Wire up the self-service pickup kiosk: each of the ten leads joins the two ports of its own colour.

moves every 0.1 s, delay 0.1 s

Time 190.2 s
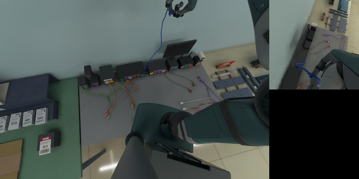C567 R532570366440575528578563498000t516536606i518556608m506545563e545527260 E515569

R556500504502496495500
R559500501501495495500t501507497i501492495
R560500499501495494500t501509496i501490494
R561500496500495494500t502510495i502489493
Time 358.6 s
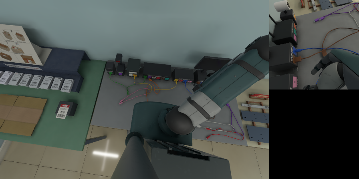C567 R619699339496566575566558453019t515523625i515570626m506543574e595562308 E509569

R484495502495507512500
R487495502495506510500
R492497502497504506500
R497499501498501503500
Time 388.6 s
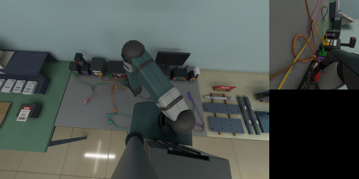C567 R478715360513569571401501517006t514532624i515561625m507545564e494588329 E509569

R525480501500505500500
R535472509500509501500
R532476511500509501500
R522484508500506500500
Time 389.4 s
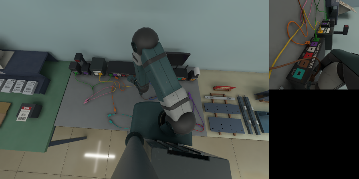C567 R495702362522569568405500531006t514532624i515561625m507545564e506574330 E509569

R552479511500514500500
R555483508500515500500
R556489504500515500500
R552493501500514500500
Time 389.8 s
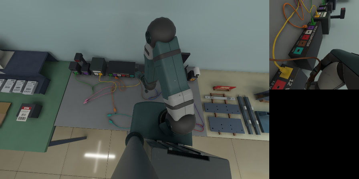C567 R514694366534570563412500547006t514532624i515561625m507545564e520566331 E509569

R534497500500509500500
R517499500500504499500
R520501499500505499500
R533503497500509500500
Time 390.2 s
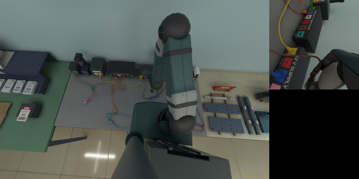C567 R528692366542570558419500559006t514532624i515561625m507545564e529565333 E509569

R547506494500513500500
R553510490500515500500
R554515487500516500500
R553518485500516500500
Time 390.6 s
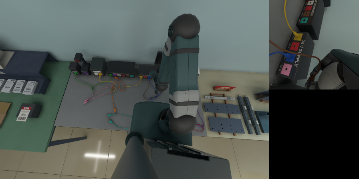C567 R545694363551570550429500571006t514532624i515561625m507545564e540568336 E509569

R547520484499515500500
R539519484499512500500
R523512490500508500500
R512507495
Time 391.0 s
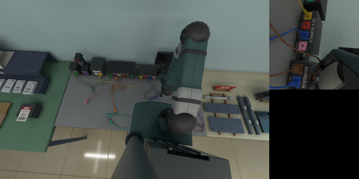C567 R564702356559571538445500584006t514532624i515561625m507545564e556577340 E509569

R517511493500506499500
R530520486500510499500
R540528483500513500500
R541531485500514500500
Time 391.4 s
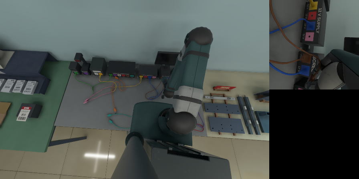C567 R573707352563571533453500588006t514532624i515561625m507545564e564584341 E509569

R533529490500511500500
R525525496499507500500
R517520501499505500500
R512515502500503500500
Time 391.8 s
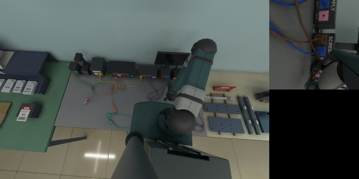C567 R586719348567571523467500594006t514532624i515561625m507545564e577597340 E509569

R507508501
hold
R501501501
R500501501
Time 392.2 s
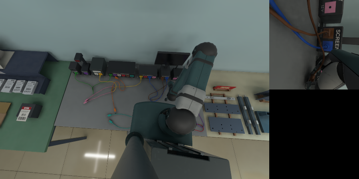C567 R589723348567571521470500595006t514532624i515561625m507545564e579600339 E509569

Rm500501499
Rt502513496i502487496m500500502
Rt501501499i500500499m499500504
Rt501492500i500508500m500497508
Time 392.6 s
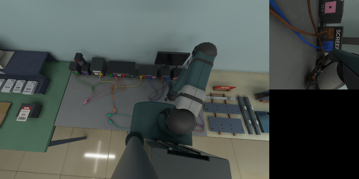C567 R589723348567571521470500595006t514532624i515561625m507545564e579600339 E509569

Rt501491500i500509500m500499508
Rt501491500i500509500
Rt500496500i500503500m500500502
Rt500499500m500500502
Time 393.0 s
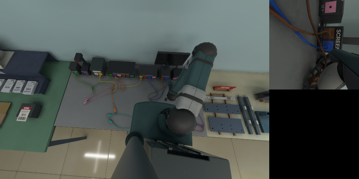C567 R589723348567571521470500595018t515523624i515570625m507543573e579600339 E509569

Rt500501500
R499498499
R497496499
R491489497500498500500
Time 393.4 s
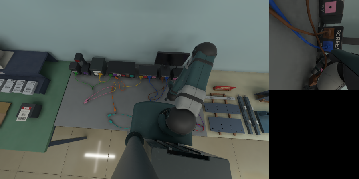C567 R589723348567571521470500595019t516523624i515571625m507543574e579600339 E509569

R485482495500496500500
R482474494500496500500
R483468494500496500500
R489466496500497500500
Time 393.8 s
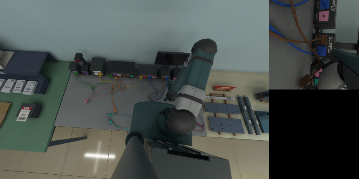C567 R585718347566571523467500594019t516523624i515571625m507543574e575594340 E509569

R495470498
R499482499
hold
R500499500
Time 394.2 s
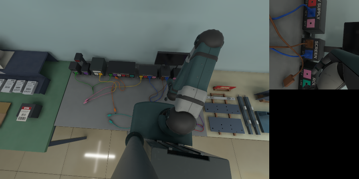C567 R581705346566571526463500593019t516523624i515571625m507543574e572582337 E509569

hold
R500500500
hold
hold
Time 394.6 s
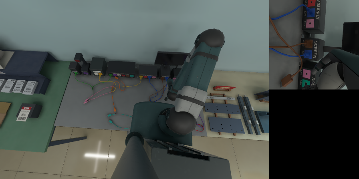C567 R581704346566571526463500593019t516523624i515571625m507543574e572582337 E509569

hold
hold
hold
hold
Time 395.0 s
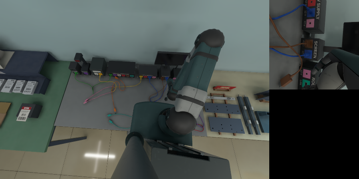C567 R581705346566571526463500593019t516523624i515571625m507543574e572582337 E509569

hold
R502499500501504505500
R504499499501509510500
R505499499501512513500
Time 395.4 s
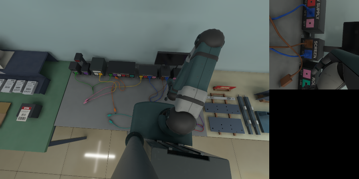C567 R581705346565572525465499594019t516523624i515571625m507543574e572582337 E509569

R505499498502513514500
R506499498502515515500
R507499498502516516500
R507499498502517517500
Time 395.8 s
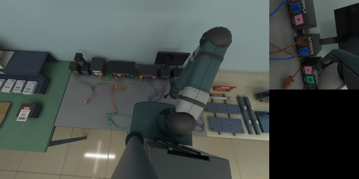C567 R583705345553584516484492598019t516523624i515571625m507543574e575577334 E509569

R507499497503518517500
R507499497503517516500
R506500498502515513500
R504500499501509508500
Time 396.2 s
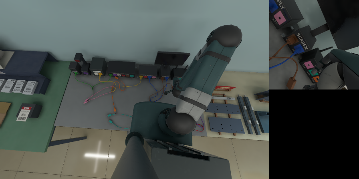C567 R585705343535593508511487599019t516523624i515571625m507543574e577572330 E509569

R502500499501505504500
R503500499501506505500
R505500498502511509500
R507500497503516513500
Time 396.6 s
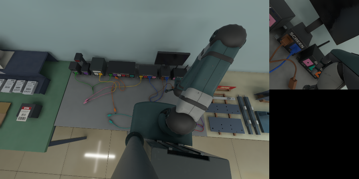C567 R586705343526596507524487596019t516523624i515571625m507543574e579571328 E509569

R507500496503519515500
R507500496503520515500
R507500496503519514500
R505500497502513510500
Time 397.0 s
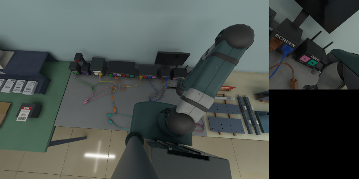C567 R588705342508599507549490587019t516523624i515571625m507543574e581569325 E509569

R503500498501508506500
R503500499501506504500
R503501499501506504500
R504503498502510506500
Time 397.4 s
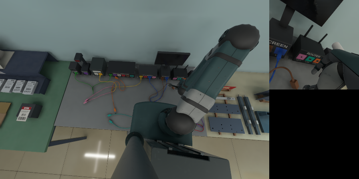C567 R589705341498600509562495578019t516523624i515571625m507543574e583568323 E509569

R504506497502513509500
R503509497502511507500
R502512498501506504500
R502512499
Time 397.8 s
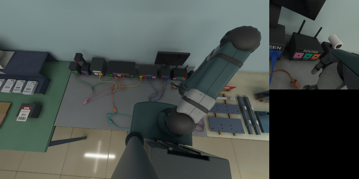C567 R590707340489599512573499568019t516523624i515571625m507543574e585569323 E509569

R501511499
R500506499500500500500
hold
hold
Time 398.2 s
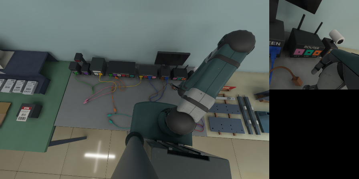C567 R590712340488599513575500566019t516523624i515571625m507543574e587574325 E509569

R498502503499498500500
R495504506499496499500
R492506507499495499500
R491506507499494499500
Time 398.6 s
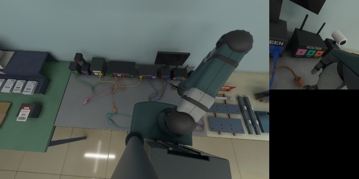C567 R589713341489599512573500569019t516523624i515571625m507543574e586574326 E509569

R491509508499494499500
R493511507499495499500
R495512505
R497512502500498500500
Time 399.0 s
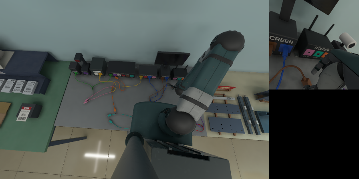C567 R586717344489599509567500574019t516523624i515571625m507543574e584578329 E509569

R499511500
R500509500500500500500
hold
hold
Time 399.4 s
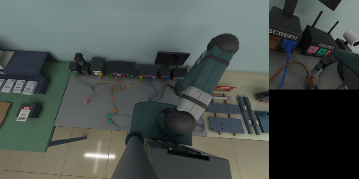C567 R585721344489599509567501575019t516523624i515571625m507543574e584582331 E509569

R500500500
Rt500504500i500496500
hold
Rt500504500i500496500
Rt500504500i500496500
